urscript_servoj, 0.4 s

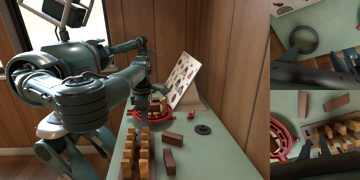R joints 93 33 -95 119 -90 86 -100, 362 -82 127, 0 0 -100, 11 -99 0, 26. L joints 116 110 -103 128 -89 103 -2, 258 450 169, 1 -1 -100, -35 -94 1, 91. Torso joints 330. Base. Camera 487 -607 480, -26 89 -38, 97 24 -10
servoj([1.6145, 0.5699, -1.6528, 2.0748, -1.5668, 1.5020, -1.7461]) # right
rq_move(195) # right
servoj([2.0174, 1.9171, -1.7955, 2.2280, -1.5611, 1.8036, -0.0264]) # left
rq_move(43) # left
set_torso([0.330])
set_base([0.000, 0.000, 0.0000])

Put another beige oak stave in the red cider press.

servoj([1.6070, 0.5911, -1.6598, 2.0920, -1.5782, 1.4971, -1.7911]) # right
